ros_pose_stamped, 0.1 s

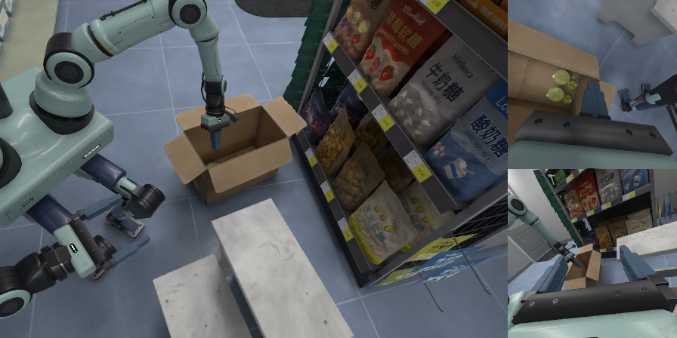R 322 -62 659, 31 95 -7, 92 -31 -25, 94. L 230 412 380, 26 -32 -91, -34 -91 23, 0. Camera 620 -229 1259, -20 57 -80, 86 48 13
right_pose: {position: {x: 0.3220, y: -0.0621, z: 0.6585}, orientation: {x: -0.640, y: -0.354, z: -0.497, w: 0.467}}
right_gripper: {position: 0.0940}
left_pose: {position: {x: 0.2303, y: 0.4118, z: 0.3800}, orientation: {x: 0.966, y: -0.151, z: 0.156, w: 0.144}}
left_gripper: {position: 0.0000}

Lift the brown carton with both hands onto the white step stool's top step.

left_pose: {position: {x: 0.2226, y: 0.4070, z: 0.3541}, orientation: {x: 0.972, y: -0.155, z: 0.113, w: 0.135}}
